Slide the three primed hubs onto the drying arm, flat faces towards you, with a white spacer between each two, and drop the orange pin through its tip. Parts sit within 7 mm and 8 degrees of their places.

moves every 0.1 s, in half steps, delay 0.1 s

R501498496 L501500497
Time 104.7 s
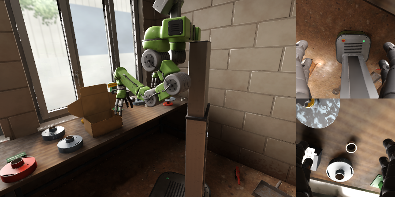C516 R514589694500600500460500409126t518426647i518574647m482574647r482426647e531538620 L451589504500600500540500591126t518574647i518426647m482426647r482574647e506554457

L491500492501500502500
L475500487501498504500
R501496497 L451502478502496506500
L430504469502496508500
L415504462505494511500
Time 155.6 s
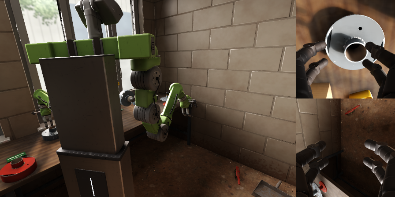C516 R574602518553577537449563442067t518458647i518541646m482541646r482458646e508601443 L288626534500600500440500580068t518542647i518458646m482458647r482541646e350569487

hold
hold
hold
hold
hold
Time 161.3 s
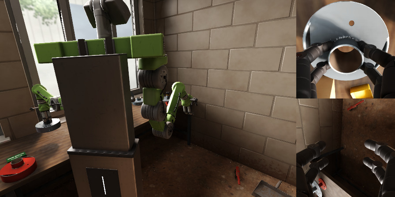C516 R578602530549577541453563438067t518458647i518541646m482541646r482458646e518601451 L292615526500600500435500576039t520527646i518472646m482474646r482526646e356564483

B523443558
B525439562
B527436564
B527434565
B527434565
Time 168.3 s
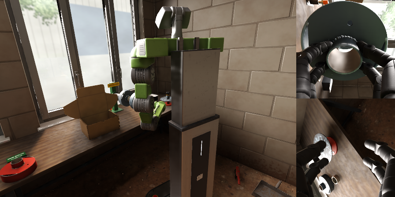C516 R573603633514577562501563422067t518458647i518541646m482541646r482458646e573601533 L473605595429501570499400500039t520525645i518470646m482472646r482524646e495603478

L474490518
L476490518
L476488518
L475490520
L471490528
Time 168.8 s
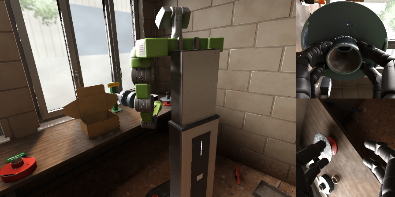C516 R573603633514577562501563422067t518458647i518541646m482541646r482458646e573601533 L465605602429499570501400500039t520525645i518470646m482472646r482524646e495603483

L460490533
L456490539
L454492540
L449490545
L449490545
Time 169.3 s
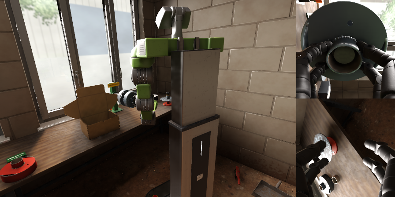C516 R573603633514577563501563422067t518458647i518541646m482541646r482458646e573601533 L456605612429499570501400500039t520524645i518470646m482472646r482523645e494601491

L457490536
L467490527
L481488512
hold
L499488496
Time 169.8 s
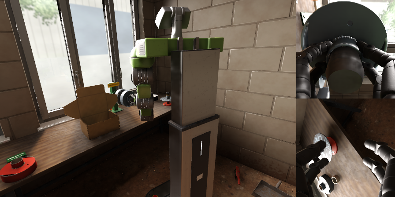C516 R573603633514577562501563422067t518458647i518541646m482541646r482458646e573601533 L447605621429499570501400500039t520524645i518470646m482472646r482523645e491598500

hold
hold
hold
L499494496t499478491i500537485m500536485r500468485
Lt499492498i500514497m500513497r500488497
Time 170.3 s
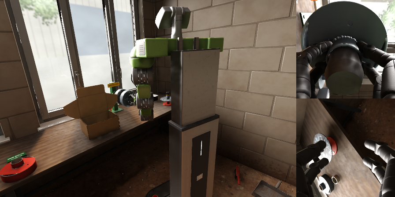C516 R573603633514577562501563422067t518458647i518541646m482541646r482458646e573601533 L446605621429499570501400500039t520524645i518470646m482472646r482523645e491598500

Lt500501500i500500501m500500501r500501500
L499494496t500502500i500501500m500501500
Lt500503500i500501500m500501500r500503500
Lt500503500i500503499m500503499r500503500
Lt500507500i500501499m500501499r500508500
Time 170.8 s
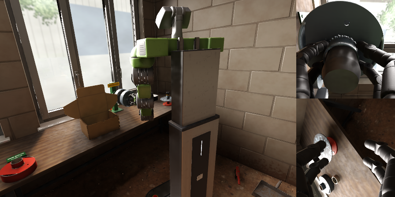C516 R573603633514577563501563422067t518458647i518541646m482541646r482458646e573600533 L447604621429498570501400498048t520526645i518462647m482464647r482524645e491597501

R499498498 Lt499510501i500499500m500498500r500512501
Lm500498500
Lt499505501m500499500
Rt500499500i500502501m500502501r500499501 L501508491t499504501i500499500m500498500r500505500
R502498499498500501500 L513506481t499505500i500497500m500496500r500505500
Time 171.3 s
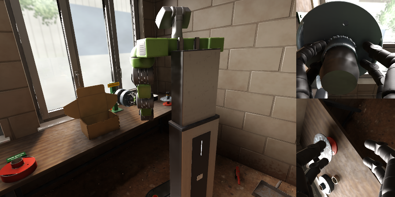C516 R573603633514577563501563422067t518458647i518541646m482541646r482458646e573600533 L447604622429497570502400498062t519536646i518459647m482460646r482536646e491597501

R505498503494500502500i500501500m500501500r500499500 L526504469i500498500
R508498506490500503500 L542502453i500501500m500499500
R511498509487502504500 L556500443t500501500
R514498510484502503500 L560498437i500501500m500501500
R514498512480500504500 L553498435500498500500
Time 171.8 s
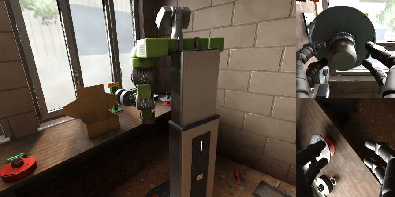C516 R574603635512581557499557418069t518458647i518543647m482543646r482457646e573599538 L455605613429498570502400499068t518541646i518458647m482457647r482541646e493601492

R515498514478500505500e505478555 L519488433494494495500
R515498516479502507500e505478557 L477478432487490492500
R515498516481502506500 L444472434482486489500
R515498514480502504500 L424470438480484489500
R515498514478502505500 L418468440480484489500
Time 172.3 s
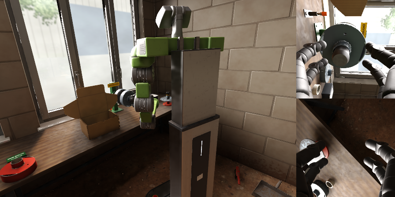C516 R579604639508591541496541409069t518458647i518543646m482543646r482457646e575593551 L456601595425508565496400507068t518542646i518458647m482458647r482541646e493602478

R515500514478502505500 L418468440479484488500
R517500516480502504500 L419472435479484488500
R517500516480500504500 L420478433479484488500
R517500514478500505500 L422482430477486486500
R515498514481502506500e511448536 L425486427476488484500e496494499
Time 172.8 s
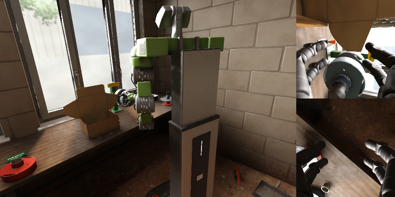C516 R583605643505598522493522403069t518458647i518543646m482543646r482457646e578583563 L434594579419528551483405525068t518542646i518458647m482458647r482541646e490599473

R515500514482502503500e507470517 L426490425478490484500e491494499
R514500512484502503500 L428494422478492484500
R511500509486502502500 L429498421478492482500
R508498506489500504500 L431500421478492482500
R505498503492500502500 L433506418478494482500
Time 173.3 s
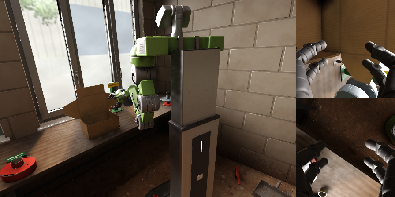C516 R587605647501600505491505400069t518458647i518543646m482543646r482457646e581572573 L414593559421550537466416542068t518542646i518458647m482458647r482541646e488597471

R505496503496500501500 L433512418478498482500
R502496499498500501500 L435518418480500483500
L439522418480502483500
L447524424483502484500
L456524432486504488500
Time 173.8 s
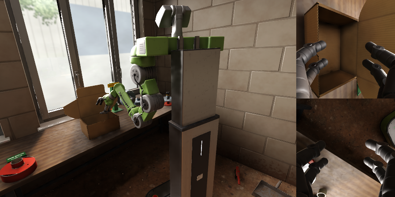C516 R588605647500600500491500400069t518458647i518543646m482543646r482457646e582569575 L397597537431568525453432557068t518542646i518458647m482458647r482541646e484594472

L467518447489504491500
R501498497 L477514465493502492500
L488506483497500497500
hold
hold
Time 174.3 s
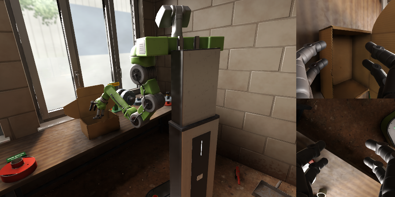C516 R588605647500600500491500400069t518458647i518543646m482543646r482457646e582569575 L389602525438576521450441563068t518542646i518458647m482458647r482541646e481593472

hold
hold
L499500498
R497496497 L497502497
R496496495 L497502497
hold
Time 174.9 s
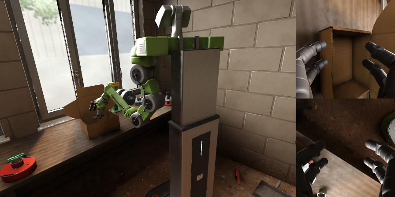C516 R588605647500600500491500400069t518458647i518543646m482543646r482457646e582569575 L389603525437575520450441563068t518542646i518458647m482458647r482541646e481593472

hold
hold
B500499502
B501494508
B503486519
B505477531
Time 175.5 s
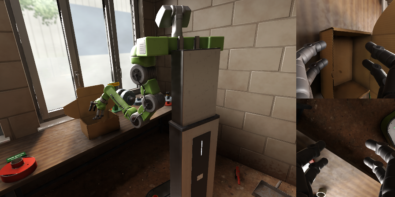C516 R587605647500600500492500400069t518458647i518543646m482543646r482457646e581569576 L389603525437575520449441563068t518542646i518458647m482458647r482541646e482593472

L505498503 B507470542
B508463551
B510457560
B512452568
B513448573
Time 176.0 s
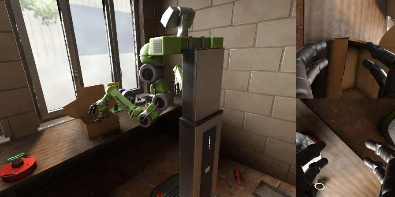C516 R572605663500600500506500400069t518458647i518543646m482543646r482457646e576569593 L394603513435575511441441555068t518542646i518458647m482458647r482541646e495593474

B514445576
B514444578
B515444579
B514445578
B514447575
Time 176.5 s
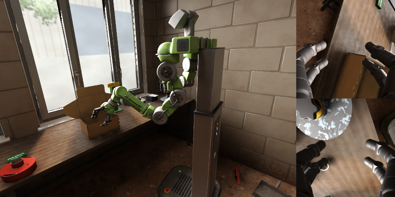C516 R537605685500600500534500406069t518458647i518543646m482543646r482457646e560569620 L408603492435575492428441537068t518542646i518458647m482458647r482541646e516593483

B512451569
B511456563
B509461555
B508467546
B506475535
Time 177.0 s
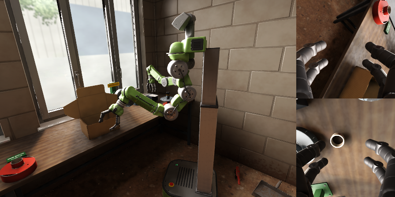C516 R498605698500600500559500419069t518458647i518543646m482543646r482457646e540569639 L427603476439575474421441515068t518542646i518458647m482458647r482541646e532593495

B504483525
B502490514
hold
hold
hold
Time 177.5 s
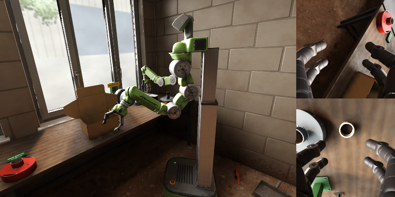C516 R485605699500600500565500424069t518458647i518543646m482543646r482457646e533569644 L433603472442575469419441509068t518542646i518458647m482458647r482541646e536593500

R502498499
hold
hold
hold
hold
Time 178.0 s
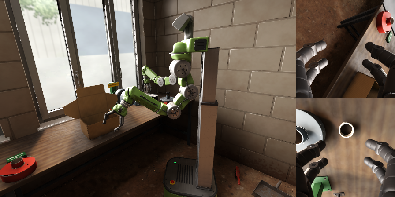C516 R486605699500600500565500424069t518458647i518543646m482543646r482457646e533569644 L433603472442575469419441509068t518542646i518458647m482458647r482541646e536593500

hold
R503512497
R503532497
R504556499e506530492
R504574499
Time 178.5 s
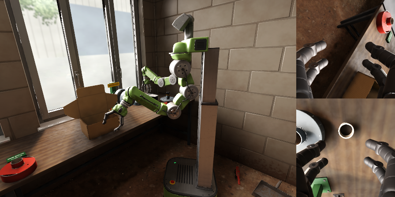C516 R486609699500600500565500424069t518458647i518543646m482543646r482457646e533572644 L433603472442575470420441509068t518542646i518458647m482458647r482541646e536593500

R503584497
R503586497
R505578496
R506566498503502501500
R504548499
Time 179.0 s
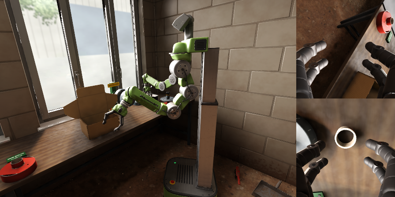C516 R486630698500600499565500424069t518458647i518543646m482543646r482457646e536581641 L433603472442575470420441509068t518542646i518458647m482458647r482541646e536593500

R503532497
R501514497500500500500
R501504497
hold
hold
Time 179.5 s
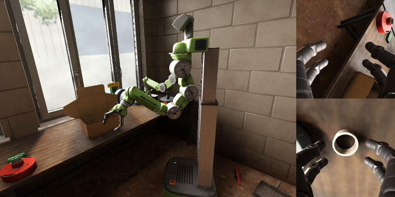C516 R487638698500600500564500424069t518458647i518543646m482543646r482457646e537583640 L433603472442575470420441509068t518542646i518458647m482458647r482541646e536593500

R502512499
R502528499
R502538499
R502540499t500503500i500497500m500497500r500503500
R502536499t500504500i500494500m500494500r500506500
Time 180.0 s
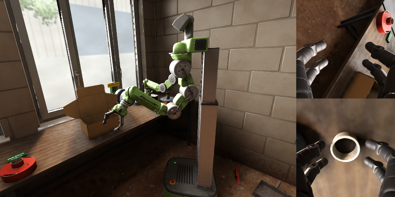C516 R487645699500600500564500424069t518458647i518543646m482543646r482457646e537584640 L433603472442575470420441509068t518542646i518458647m482458647r482541646e536593500

R502528499t500514498i500480498m500480498r500520498
R501514497t500504500i500495500m500495500r500505500
R501502497t500496500i500505500m500504500r500496500
Ri500510501m500509501r500491501
Rt500504500i500497500m500497500r500503500
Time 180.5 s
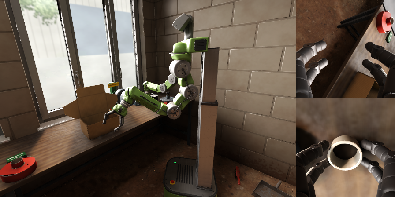C516 R487650699500600500564500424058t518462647i518536646m482536646r482464646e537585640 L433603472442575470420441509068t518542646i518458647m482458647r482541646e536593500

Rt500512500i500488500m500488500r500512500
Rt500512500
Rt500505500i500496500m500496500r500504500
Rt500512496i500483495m500482495r500517495
Rt500524491i500465486m500464486r500534486
Rt500533485i500454476m500453476r500545477
Ri500455477r500544478
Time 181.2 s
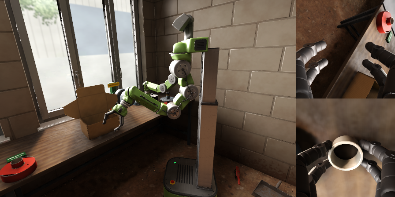C516 R487650699500600500564500424043t518471646i518530646m482530646r482471646e537585640 L433603472442575470420441509068t518542646i518458647m482458647r482541646e536593500

Ri500456478
Rt499530487
hold
R502494499
R502478499
R501456497
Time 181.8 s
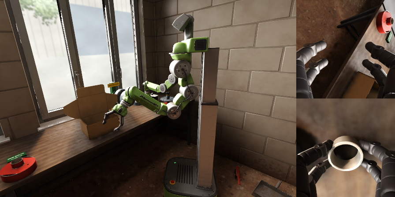C516 R487650699500600500564500424041t519472645i518529646m482530646r482471646e537585640 L433603472442575470420441509068t518542646i518458647m482458647r482541646e536593500

R502434493502500499500
R502418487504500501500
R503420461511500503500
R504434434518500503500
R508464405522502504500
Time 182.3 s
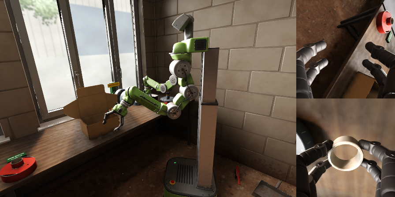C516 R487633695498600505564505424041t519472645i518529646m482530646r482471646e538586636 L433603472442575469419441509068t518542646i518458647m482458647r482541646e536593500

R508486391527502506500
R508500384532502509500
R506500385533500511500
R503496390532500515500
R500494398533500517500
